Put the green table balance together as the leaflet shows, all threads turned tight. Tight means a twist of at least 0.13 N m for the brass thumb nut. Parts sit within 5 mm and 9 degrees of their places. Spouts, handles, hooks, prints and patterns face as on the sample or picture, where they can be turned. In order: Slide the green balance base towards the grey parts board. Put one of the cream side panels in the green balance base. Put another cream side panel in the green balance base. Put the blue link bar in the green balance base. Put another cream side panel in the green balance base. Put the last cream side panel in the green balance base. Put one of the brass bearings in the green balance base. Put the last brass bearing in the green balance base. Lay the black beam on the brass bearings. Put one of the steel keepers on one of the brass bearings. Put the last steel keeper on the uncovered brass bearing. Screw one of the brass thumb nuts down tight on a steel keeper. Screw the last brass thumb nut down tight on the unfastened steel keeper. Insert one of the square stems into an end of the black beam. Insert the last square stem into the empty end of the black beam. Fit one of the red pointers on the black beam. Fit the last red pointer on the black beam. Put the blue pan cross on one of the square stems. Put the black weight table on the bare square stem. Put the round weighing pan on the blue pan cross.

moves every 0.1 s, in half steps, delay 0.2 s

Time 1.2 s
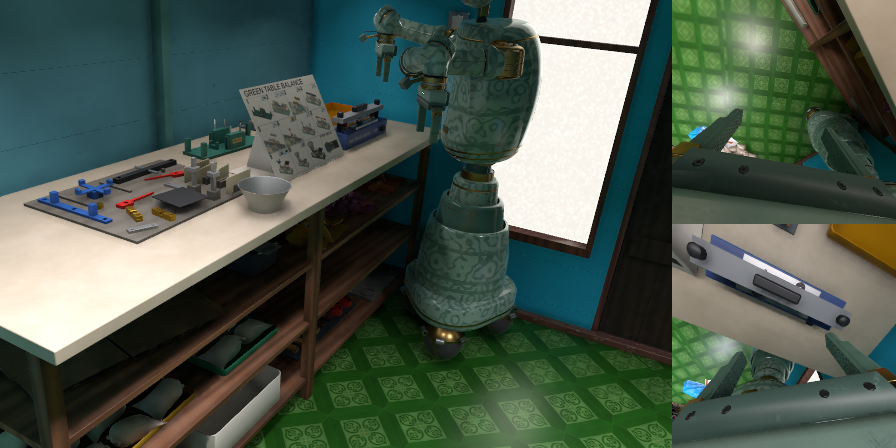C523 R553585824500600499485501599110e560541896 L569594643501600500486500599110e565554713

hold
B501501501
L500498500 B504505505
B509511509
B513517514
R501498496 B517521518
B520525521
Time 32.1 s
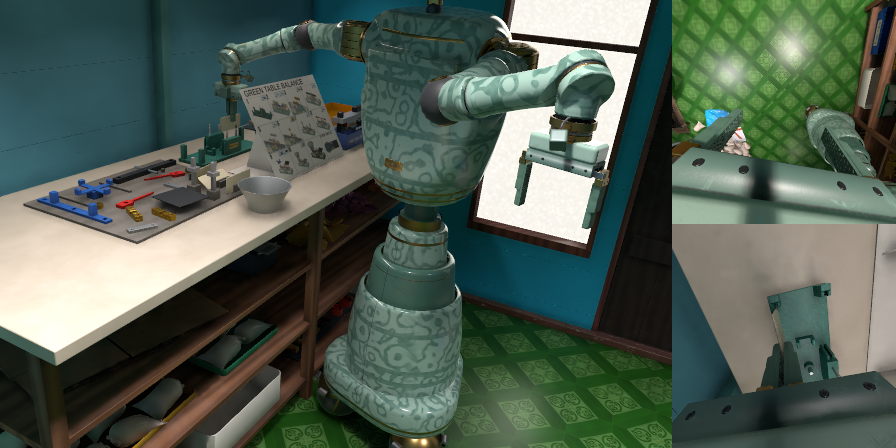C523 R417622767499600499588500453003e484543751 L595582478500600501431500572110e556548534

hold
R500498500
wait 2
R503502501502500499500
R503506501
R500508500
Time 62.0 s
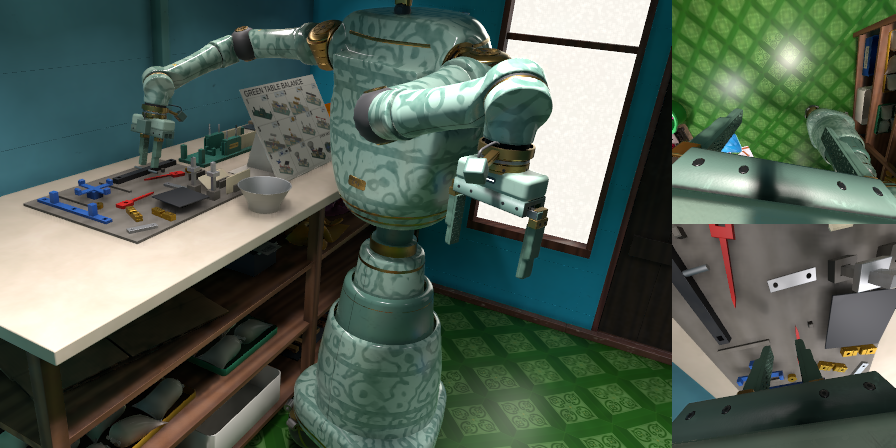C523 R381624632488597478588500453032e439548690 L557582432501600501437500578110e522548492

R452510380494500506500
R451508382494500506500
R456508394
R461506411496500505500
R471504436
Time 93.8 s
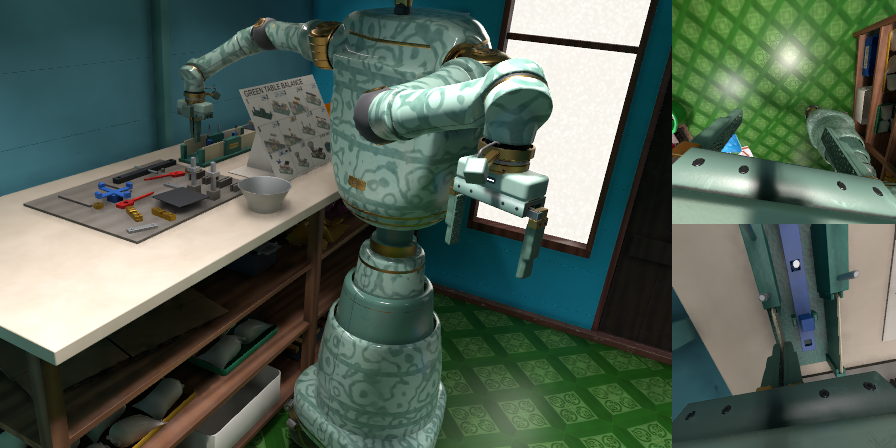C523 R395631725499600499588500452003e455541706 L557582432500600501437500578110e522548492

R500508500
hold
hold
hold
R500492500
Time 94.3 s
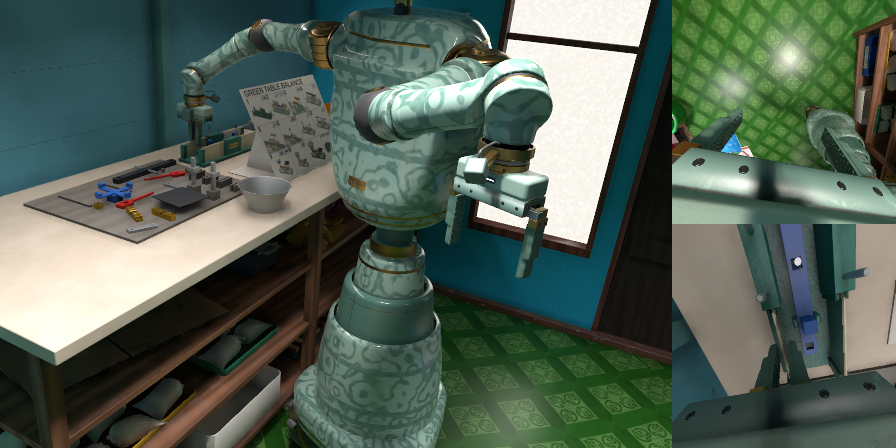C523 R395634725499600499588500452013e453541705 L557582432500600501437500578110e522548492

R500484500
R502472499
R502466496500498500500
R500466481499494498500
R498472462499490498500e520494514
R495482433500484500500
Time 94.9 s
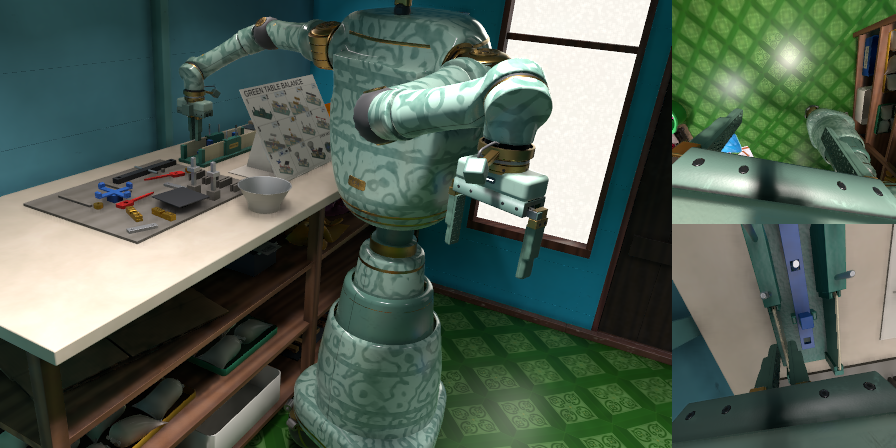C523 R395629725499600499588500453013e456540707 L557582432500600501437500578110e522548492

R493490409500478500500
R493498390500472500500
R492502377497470499522
R491506375499468498500
R492508372500468500500
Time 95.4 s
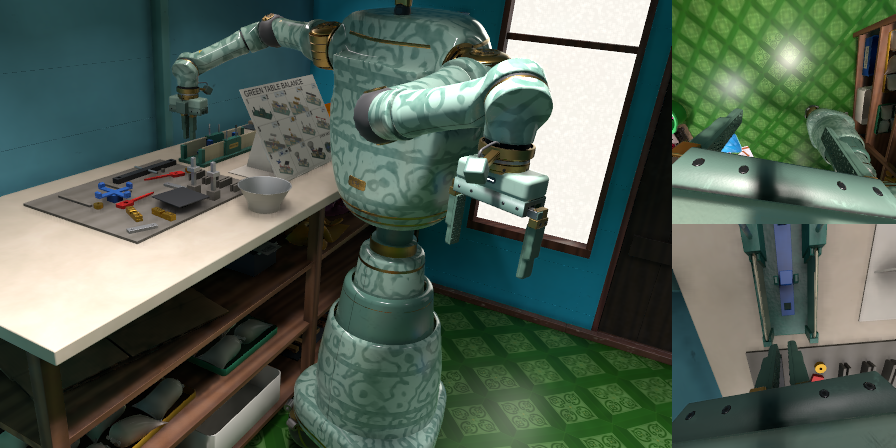C523 R393624706499600499595500468013e459538709 L557582432500600500437500578110e522548492

R492508372500468500500
R492508372500468500500
R491508375499468498500
R493508374497468499500
R491508375498468501500
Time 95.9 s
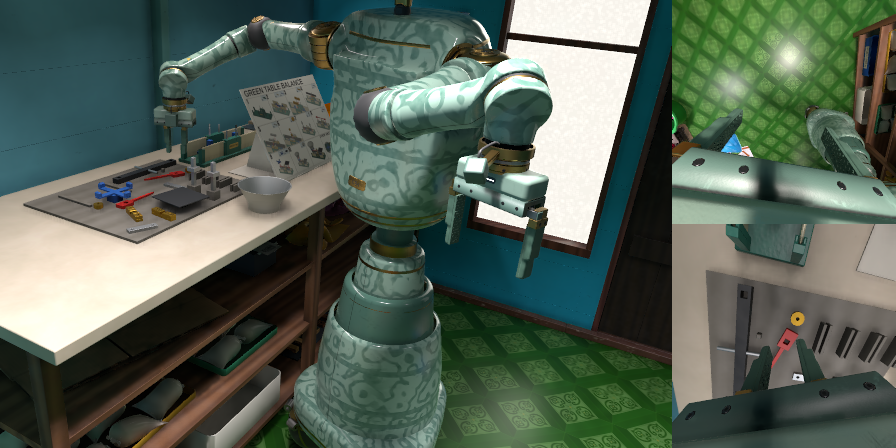C523 R391626673500600499600500496035e450540702 L557582432500600501437500578110e522548492

R492508372500468500500e449516437
R492508372500468500500e444514426
R490506373500468500500
R491508375500468500500
R493508374498470501500
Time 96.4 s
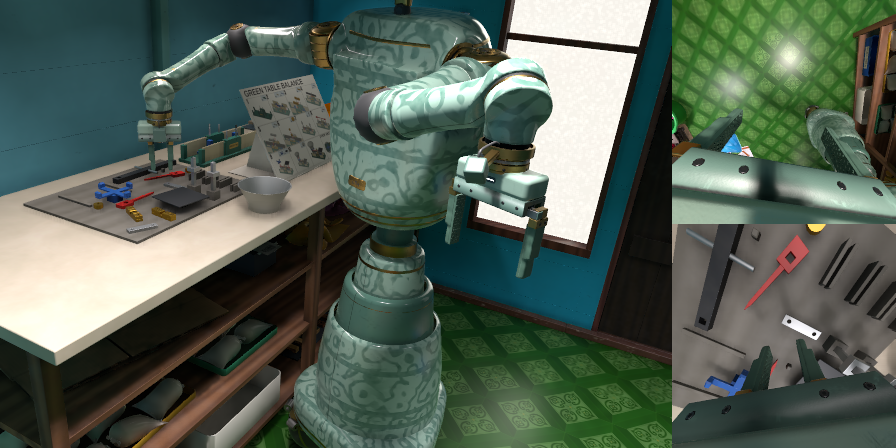C523 R389628640500600499597500525035e436545687 L557582432500600500437500578110e522548492

R493510374498468501500
R494510376500468500500
R494510387500472500500
R494510404499476503500
R495510433499484503500
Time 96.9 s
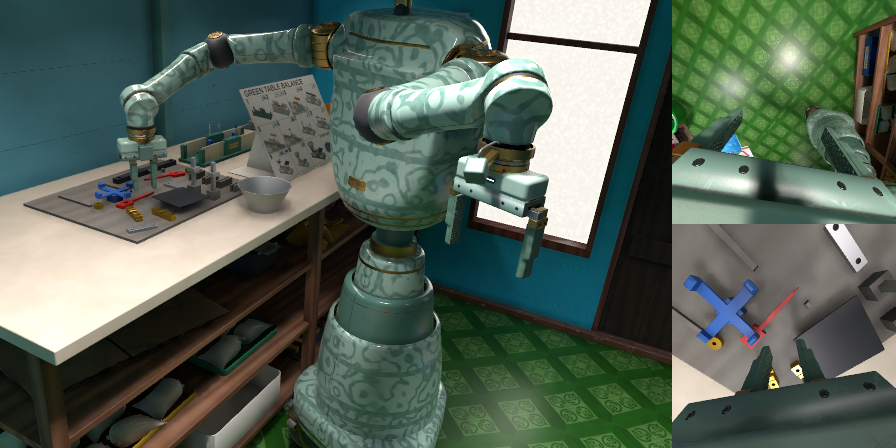C523 R387631607501600500585499552035e426549662 L557582432500600500437500578110e522548492

R497506460500490500500
R499502482500494500500
hold
R500500500
hold
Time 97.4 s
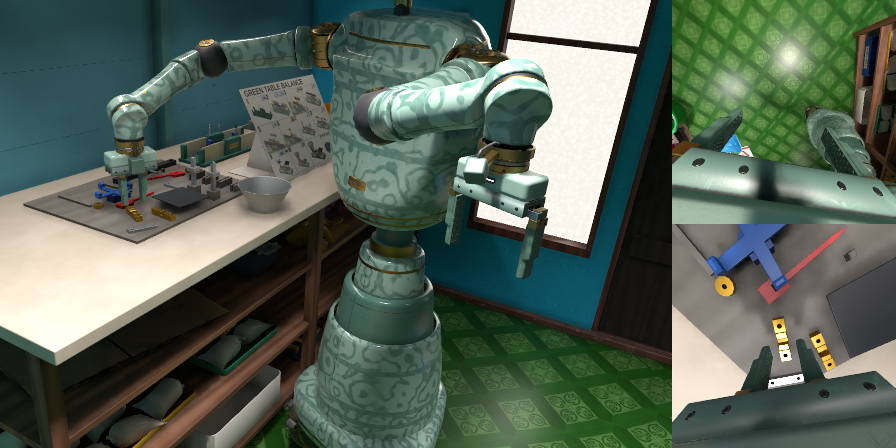C523 R386633591501600500577499563035e424552647 L557582432500600501437500578110e522548492

hold
R499506503498504501500
R499516503497506499500
R498530504497508499500
R499538503497508499500
R501532502
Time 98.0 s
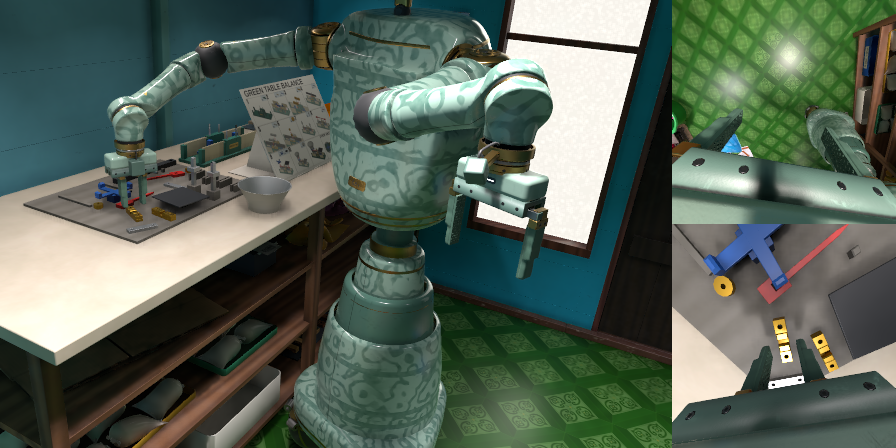C523 R386634591500600499578500562035e424553647 L557582432500600501437500578110e522548492

R500520500
R500508500
hold
hold
R501500502500500500465
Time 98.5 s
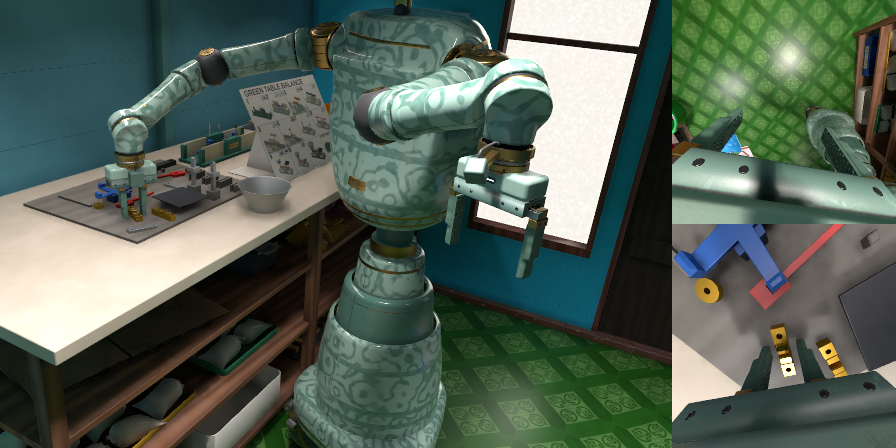C523 R385642591501600498581501559035e425557645 L557582432500600501437500578110e522548492

hold
hold
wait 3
R500492500
R501484502500502500500
R503470512500504500500
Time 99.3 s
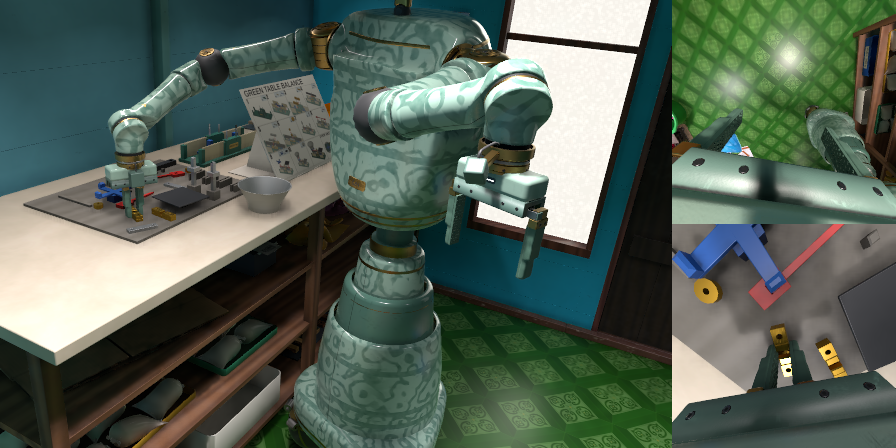C523 R385642591501600498581501559017e425557645 L557582432500600501437500578110e522548492

R504460530500506500500
R507452559500512500500
R512454583500518500500
R515460607500522500500
R518470620500524500500
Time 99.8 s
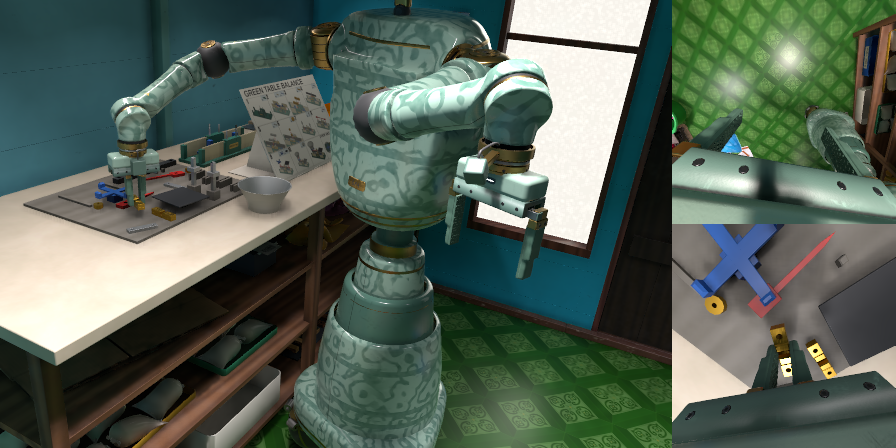C523 R386634598500600498584501555017e424552654 L557582432500600501437500578110e522548492

R518476629502528499500
R520480628501528497500
R519480630501528497500
R519482630502526499500
R518482629502526499500
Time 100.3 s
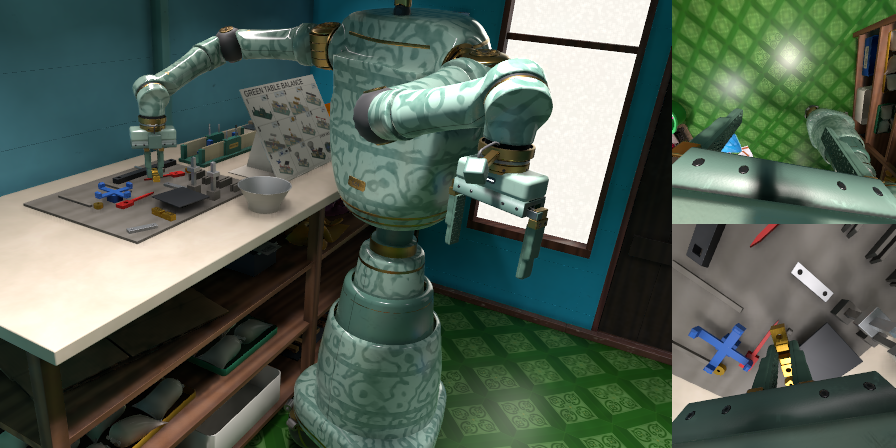C523 R390627628500600498594501535017e433546681 L557582432500600501437500578110e522548492

R519480630500528500500
R520480628500528500500
R520482628502526499500
R519482626503526501500
R518480629503526501500e561488543
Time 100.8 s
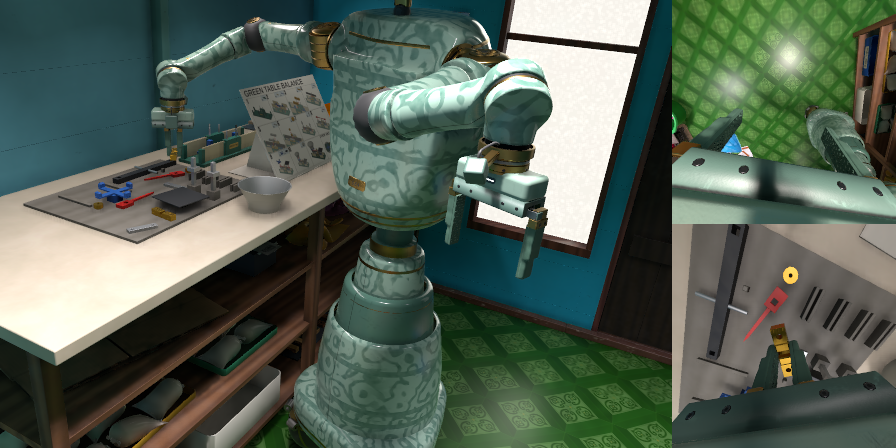C523 R395622662500600498599501511017e450540702 L557582432500600501437500578110e522548492

R517480627502526499500
R520482628502528499500
R520482628502528499500
R519480626500526500500
R519482626502526499500
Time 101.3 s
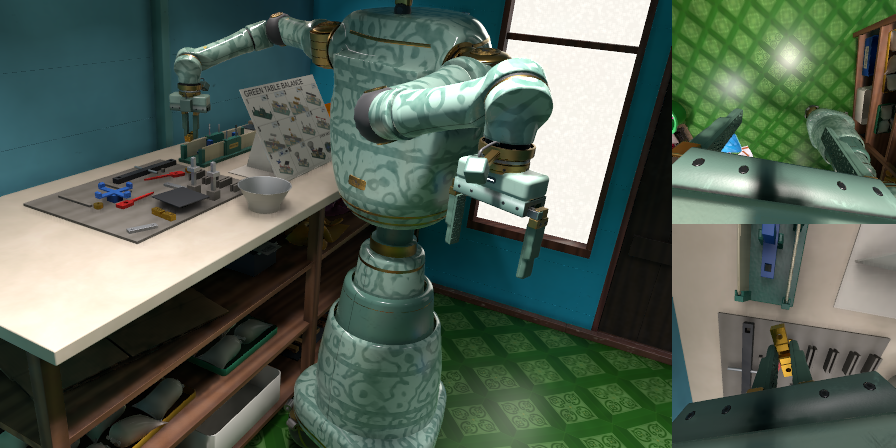C523 R400618695500600499599500487017e465537712 L557582433500600501437500578110e522548492

R520484628502526499500e521504508
R519488626503526501500
R518494617503526501500
R515502600503522501500
R511508577502516499500
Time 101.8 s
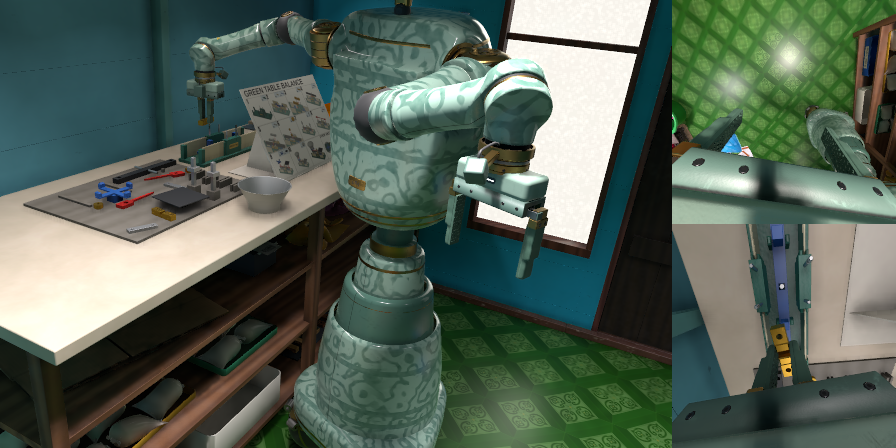C523 R404614725500600499594499466017e471536715 L557582432500600501437500578110e522548492

R505510548502510499500
R502508522
hold
R500500500
hold
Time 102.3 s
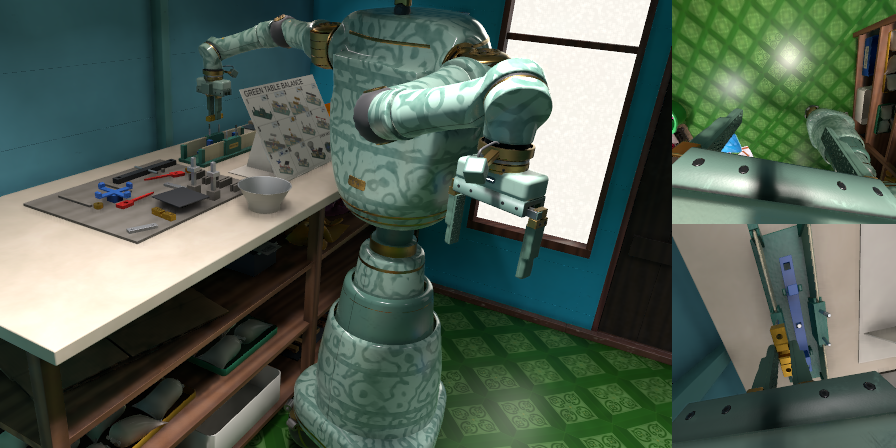C523 R407616746500600500587500452017e467539713 L556582432500600501437500578110e522548492

hold
R500500500498500501500
R498502501498500504500
R498506504498500504500
R498508504497500502500
R497508502497500502500
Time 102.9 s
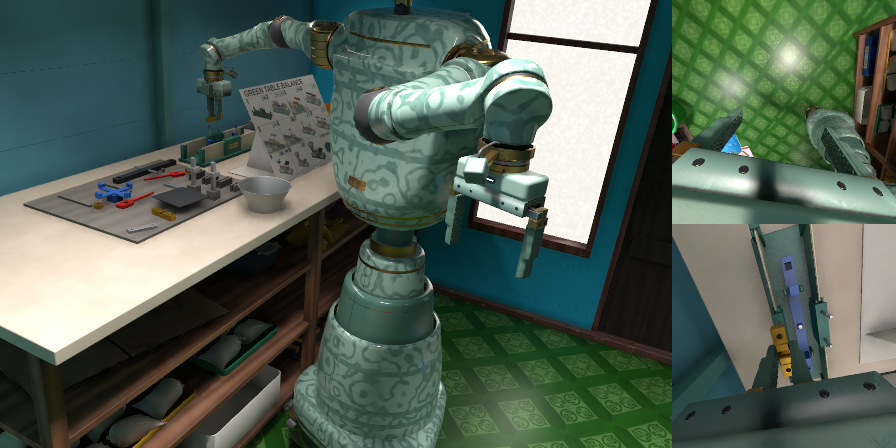C523 R406617746499600499588500452017e467539713 L557582432500600501437500578110e522548492

R498508501
R500510500
R502510499
R500510500
R500510500
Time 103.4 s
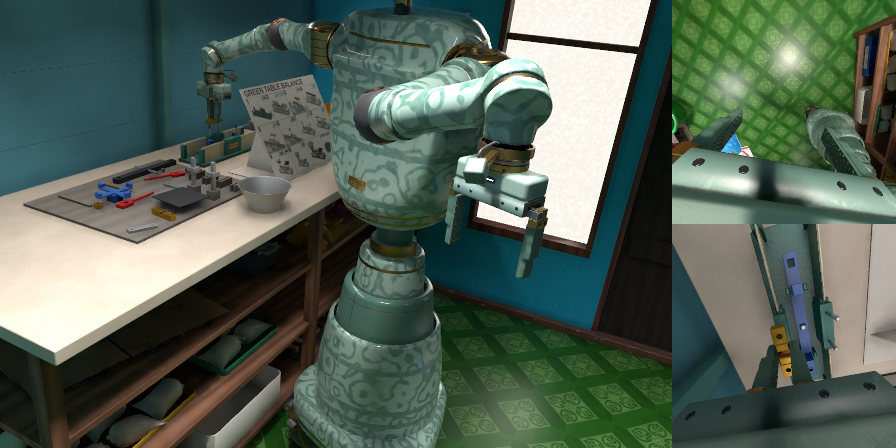C523 R406620747498600497588501452017e465541712 L557582432500600501437500578110e522548492

R500510500
R502510499
R502510499
R500510500
R500510500
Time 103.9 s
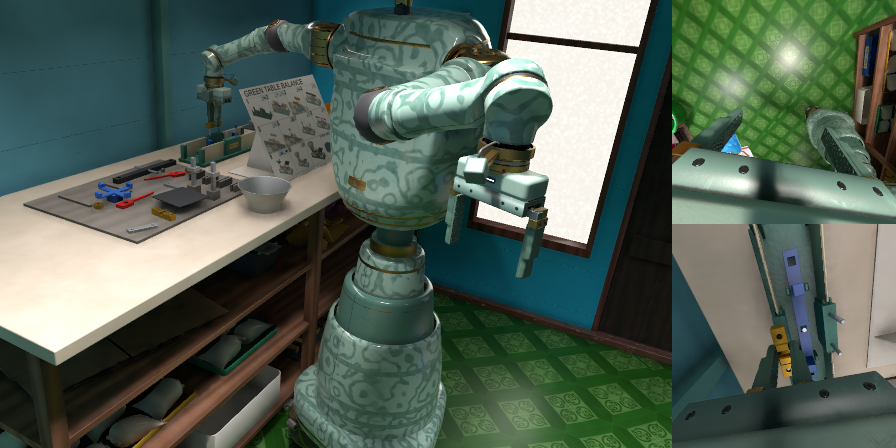C523 R406623747498600497587501452017e464542712 L557582432500600501437500578110e522548492

R500510500
R500510500
R500510500
R500510500
R500508500
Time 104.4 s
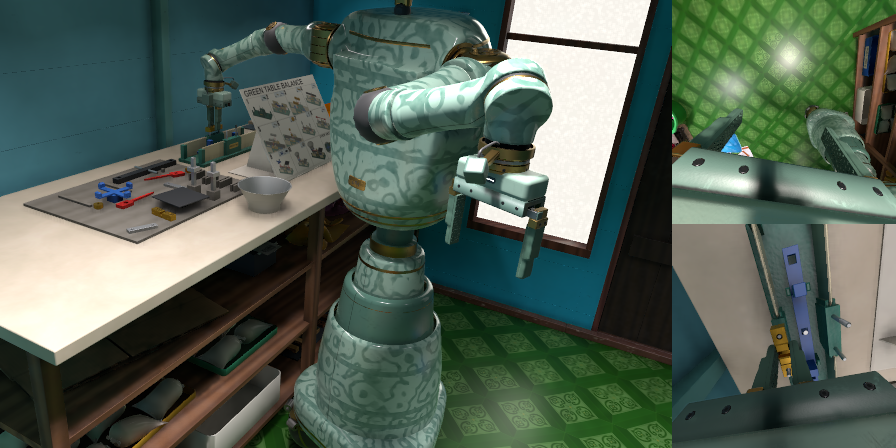C523 R406626747498600497588500452017e462543711 L557582432500600501437500578110e522548492

R500508500
R500508500500498500510
hold
hold
hold
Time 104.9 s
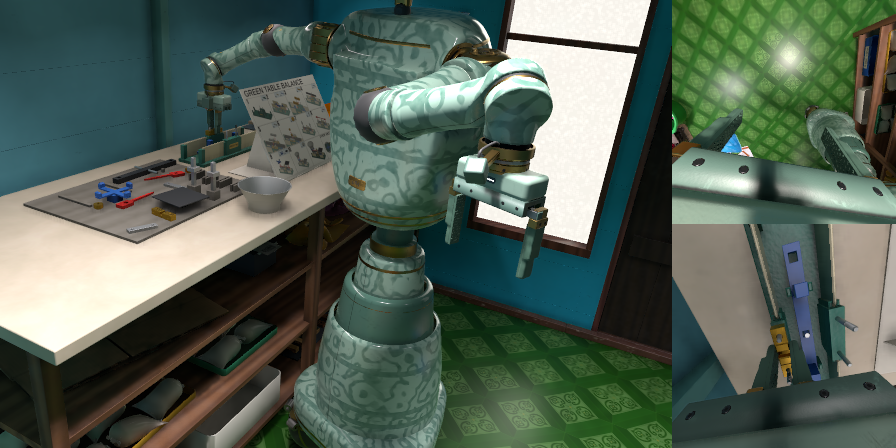C523 R406629746498600497588500452027e461545710 L557582432500600501437500578110e522548492

hold
hold
R502492499
R502482499
R503466501
R501454497
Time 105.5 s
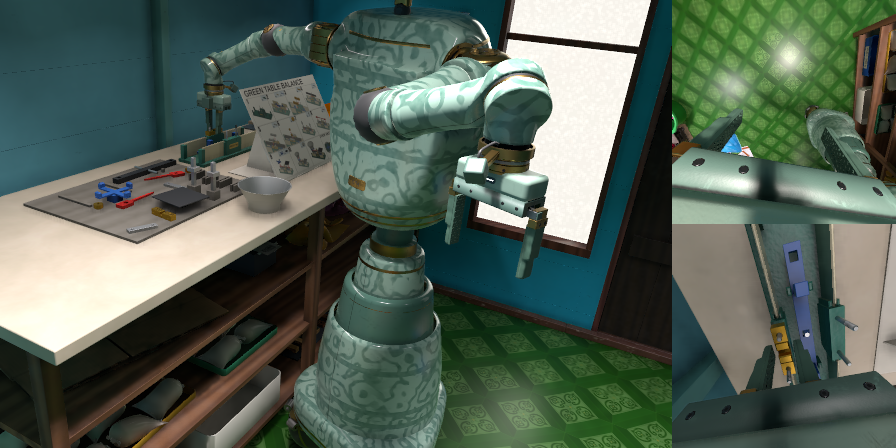C523 R406628746498600497588500452027e461545710 L557582432500600501437500578110e522548492

R501448483500496500500e535478519
R498450462500490500500
R498460434500482500500
R499474408500476500500
R497488390499470498500
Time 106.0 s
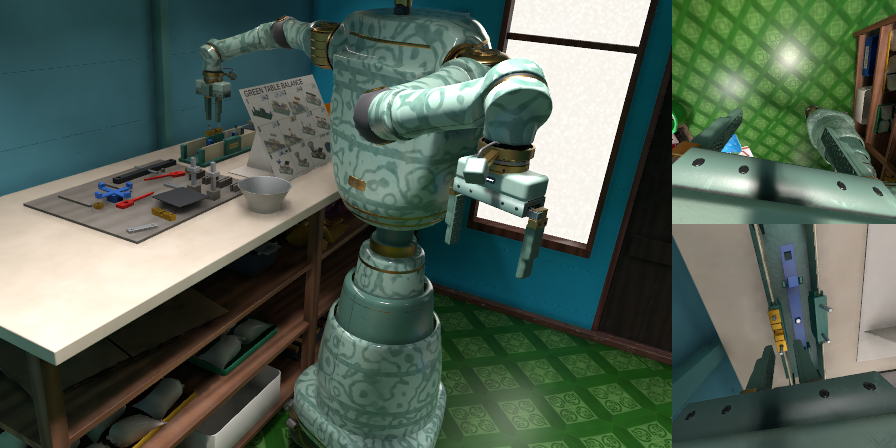C523 R406616741498600497590501457027e468539714 L557582432500600500437500578110e522548492

R496496377499466498507
R496500372499466498500e503496501
R498498371499466498500e496498498
R497496369500464500500e482500492
R499498368499464498500e472502489
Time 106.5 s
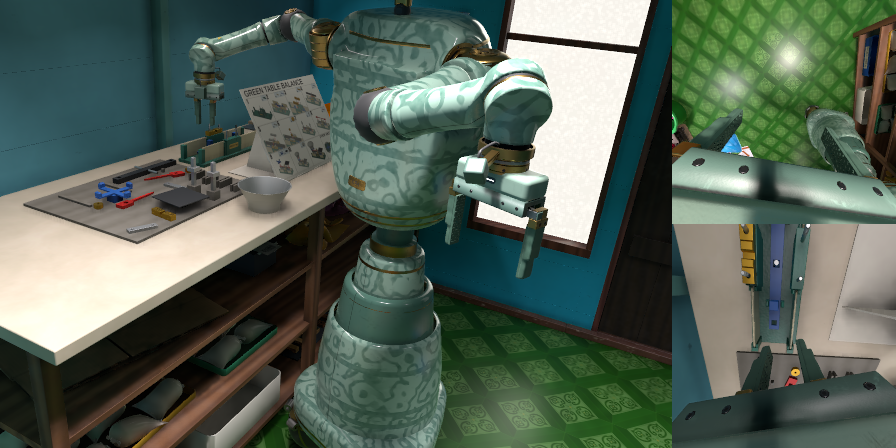C523 R405613711499600498599501483034e474534716 L557582432500600500437500578110e522548492

R498498371499464498500e463508485
R496498372499464498500
R497498374500466500500
R496498372500466500500
R497496369500466500500
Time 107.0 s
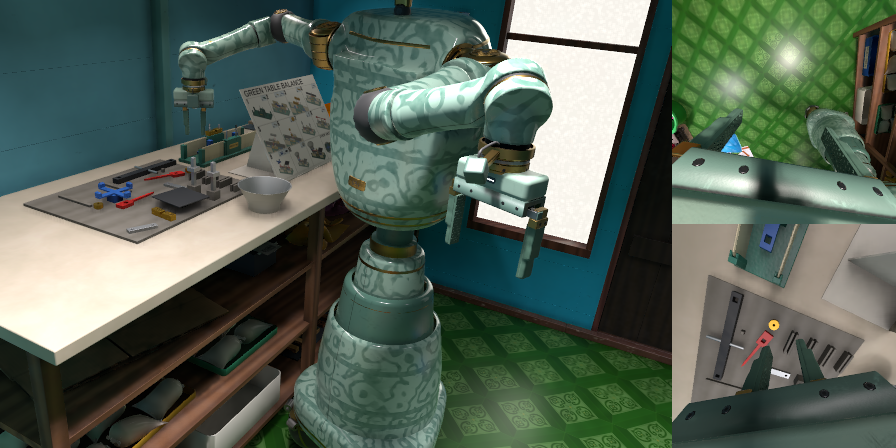C523 R404612677500600499599500516034e466535712 L557582432500600500437500578110e522548492

R496496372499466498500
R498500371499464498500
R498504375500464500500
R497514378498466501500
R497526381498468501500e436526419
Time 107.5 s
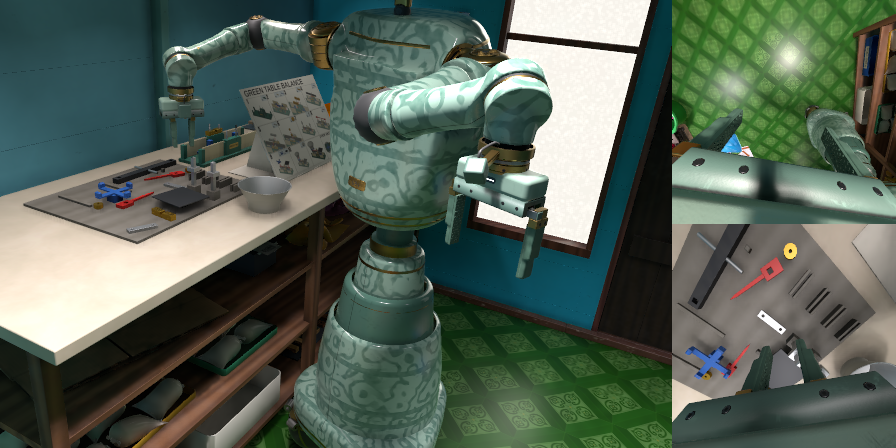C523 R404612644501600500589499546034e448539701 L557582432501600500437500578110e522548492

R498542383500468500500e439524413
R498550387501468502500
R496556388501468502500
R498558394498470501500
R499554412498476501500
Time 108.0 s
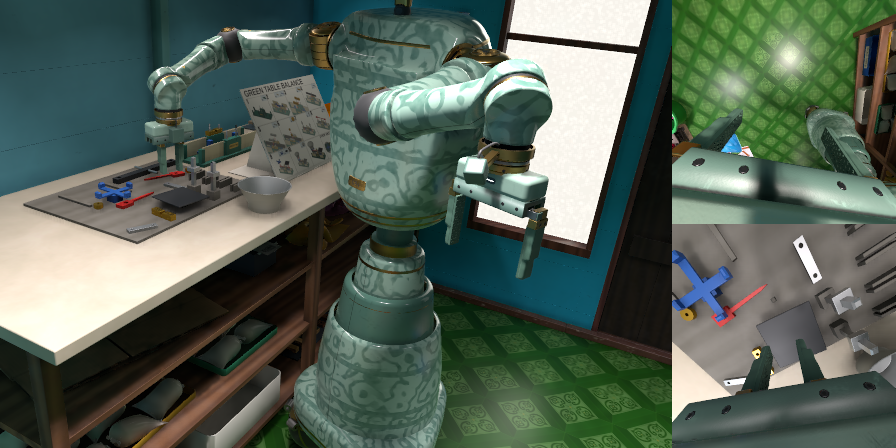C523 R403621613500600501571499570034e432547679 L557582432501600501437500578110e522548492

R499546431498482501500
R499532459498488501500
R499522479
R500510493500498500500
hold
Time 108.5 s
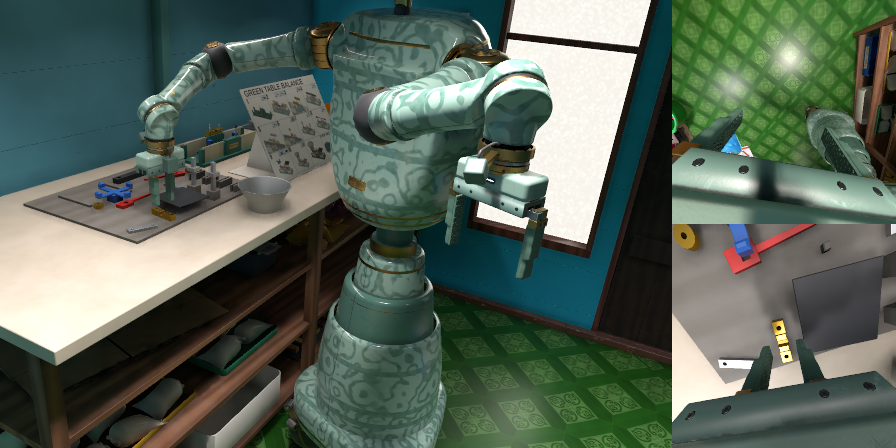C523 R403633595500600500558500581034e426555659 L557582432501600501437500578110e522548492

hold
hold
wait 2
R500498504
hold
hold
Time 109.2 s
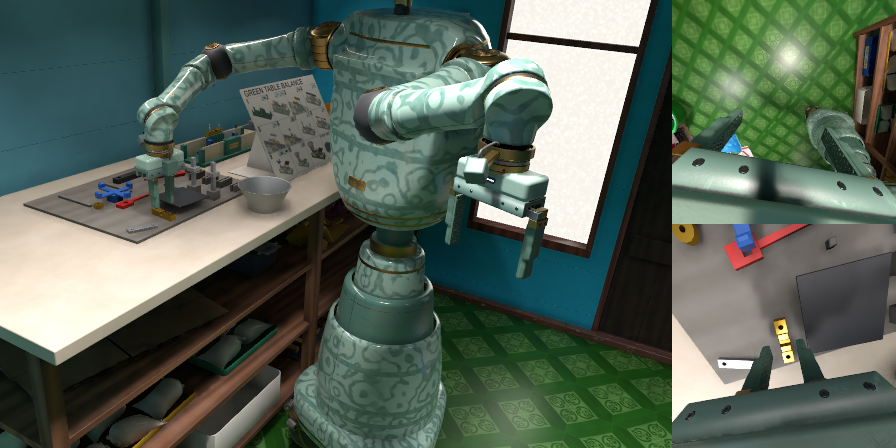C523 R403634594500600500557500582034e426555658 L557582432500600501437500578110e522548492

hold
R502506499498500501500
R502514499
R501524502497500499500
R501528502
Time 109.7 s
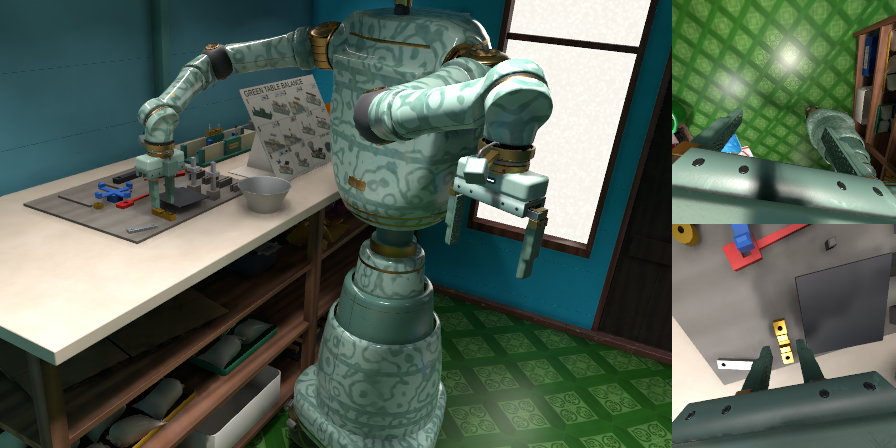C523 R403635594500600500557500582034e426556658 L557582432500600501437500578110e522548492

R503524501497500499500
R502514499
R500506500
hold
hold
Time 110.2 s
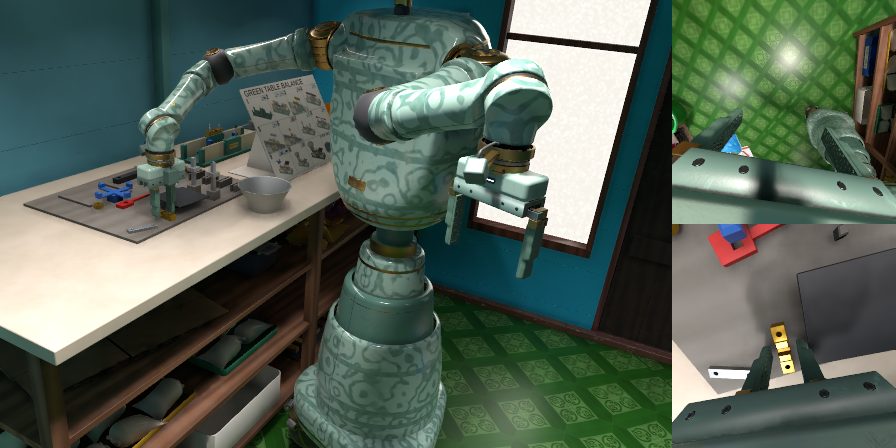C523 R403640594501600498558501582034e427559658 L557582432500600501437500578110e522548492

R501500502500500500466
hold
hold
hold
hold
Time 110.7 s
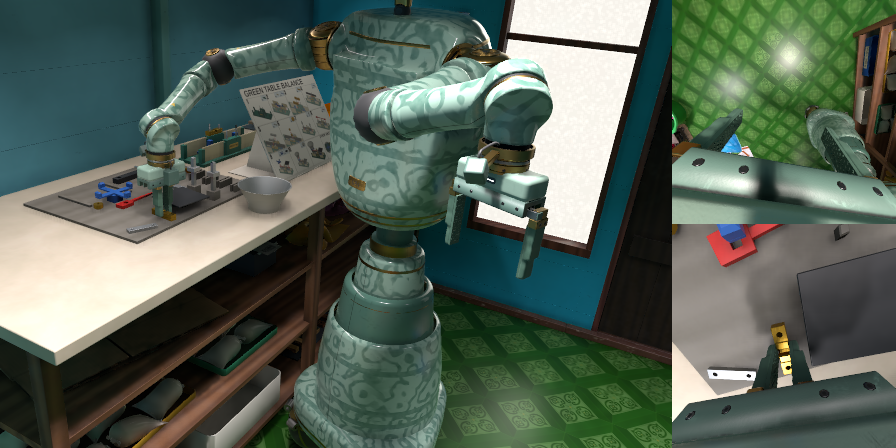C523 R403641594501600498558501582017e427559658 L557582432500600501437500578110e522548492

hold
R500490500
R501480502
R501464506500502500500
R503452517500506500500
R506440538500512500500
R508434560500518500500
R511432584500524500500
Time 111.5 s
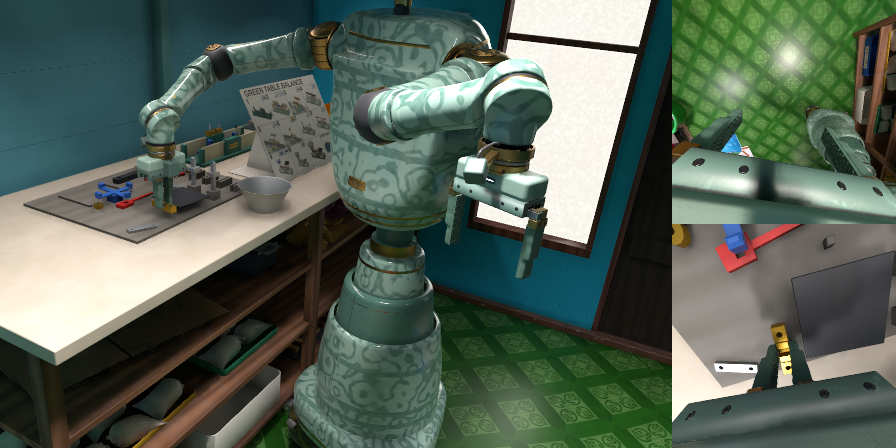C523 R403636595500600498558501581017e427556661 L557582432500600501437500578110e522548492

R513434600500530500500
R514436610502532499500
R515440612501532497500
R516448614501534497500
R516460616502534499500
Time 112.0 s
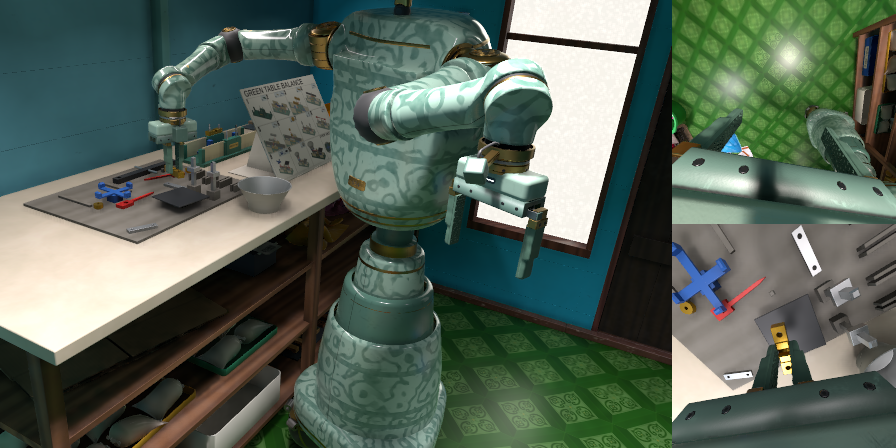C523 R406618617499600498575502566017e434546683 L557582432500600501437500578110e522548492

R516474621502536499500
R518488624502536499500
R519496626502536499500
R518500629503536501500
R517502627503536501500e580482545
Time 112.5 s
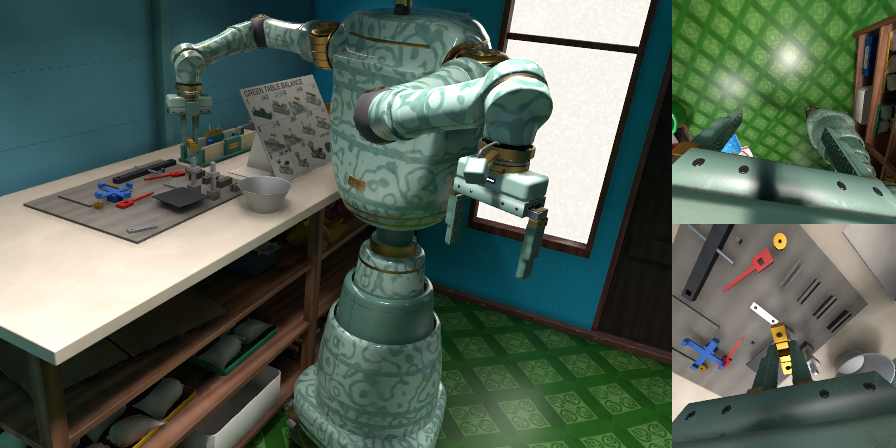C523 R409609644500600498590501543017e453538704 L557582432500600501437500578110e522548492

R519504626500536500500e578486537
R519504626500538500500e574488531
R519504626502538499500e568488525
R518504624502536499500e557492517
R519504626502536499500e549492513
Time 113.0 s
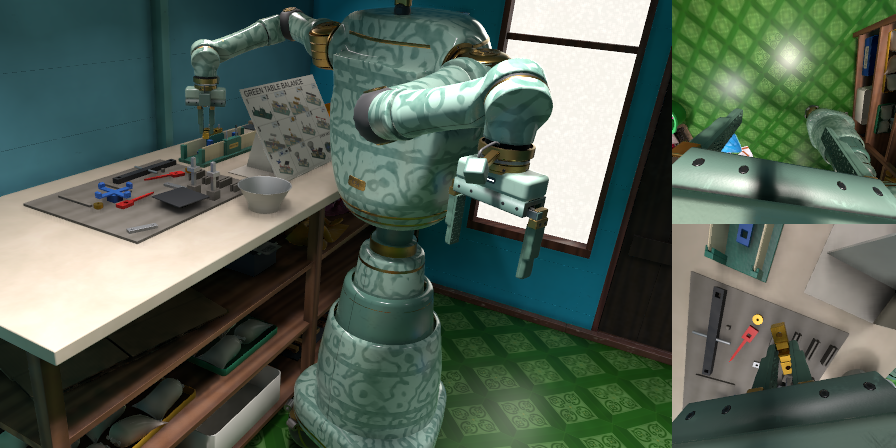C523 R414610681500600499600500507017e474533716 L557582432500600501437500578110e522548492

R519504626503536501500e543496509
R518502624503536501500e535500507
R518504624502536499500e524502505
R517506615502534499500e511508503
R513508597502528499500
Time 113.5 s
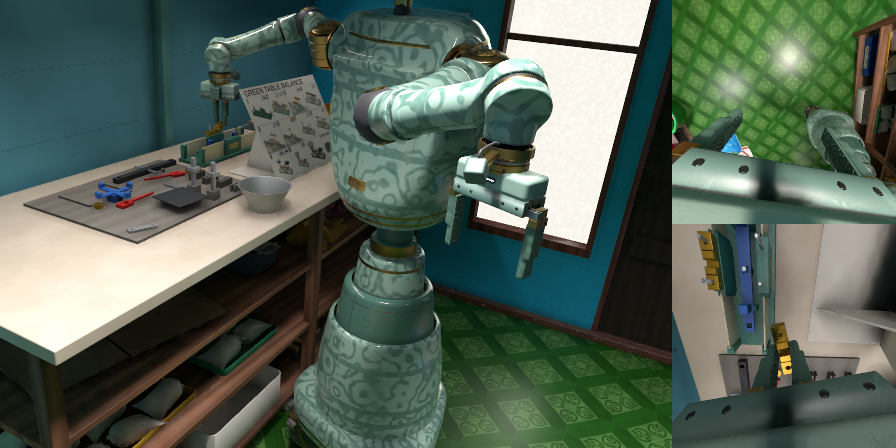C523 R418612710500600499597500478017e486532719 L557582432500600501437500578110e522548492

R510510576503522501500
R507510547503514501500
R503508524
R500504507500502500500
hold
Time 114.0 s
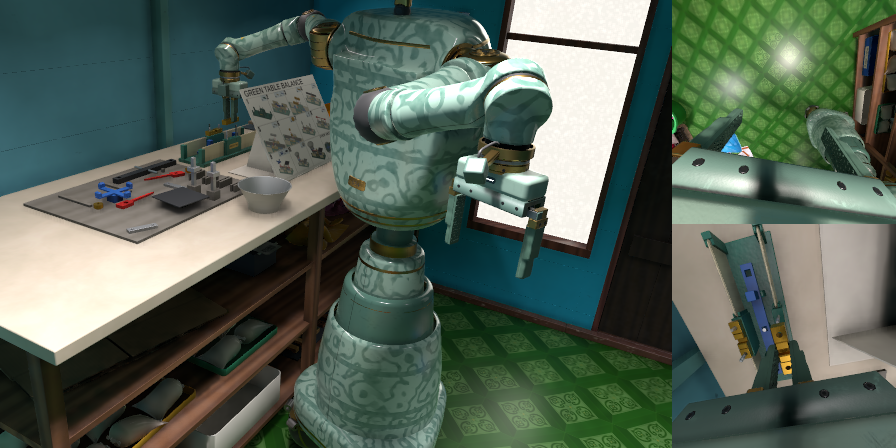C523 R422615736500600500588500452017e487534720 L557582432500600501437500578110e522548492

hold
R502498499
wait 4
R502498499
hold
hold
hold
R500500500
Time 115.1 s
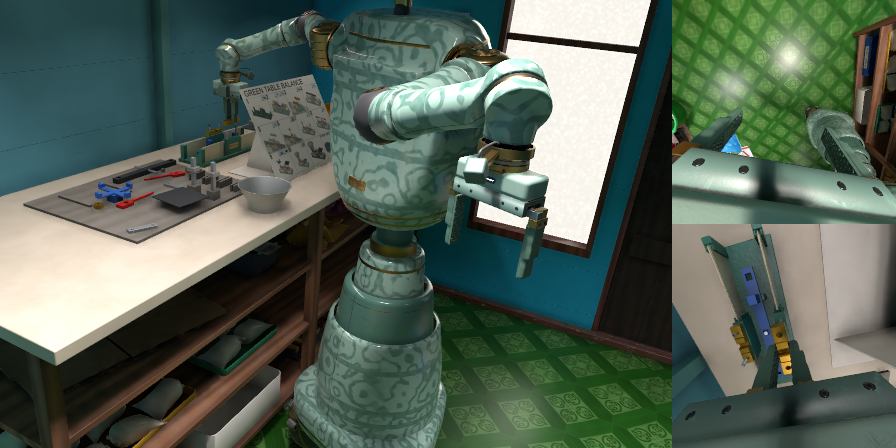C523 R422615737500600500588500452017e487534719 L557582432500600501437500578110e522548492

R501504502499498503500
R501506502498498504500
R501508502
R501508502499500503500
R500510500
R503510501
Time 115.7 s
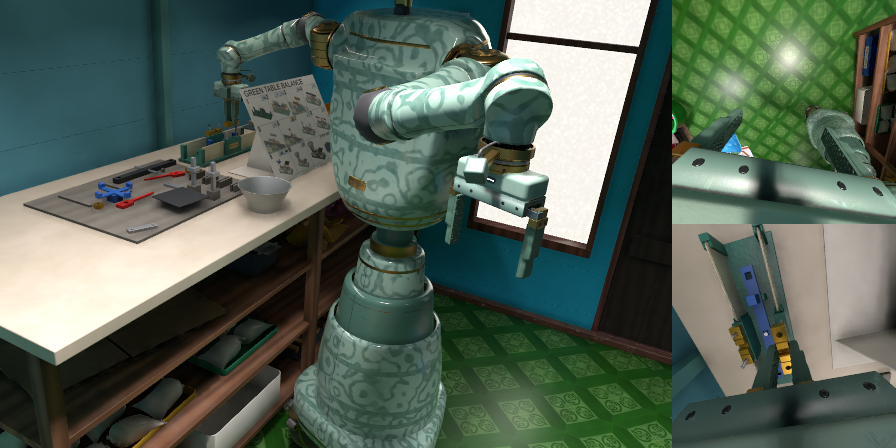C523 R422617738499600499588500452017e487535720 L557582432500600501437500578110e522548492

R500510500
R500510500
R500510500
R500510500
R500510500
